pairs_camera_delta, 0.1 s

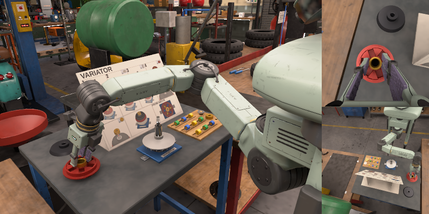R -253 159 764, -33 75 58, 53 -36 77, 33. Camera 500, -3 -91 -41

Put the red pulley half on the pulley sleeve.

position x=+0 y=-4 z=-1 rotation rx=+0.0 ry=+0.0 rz=+0.1 grip=-12
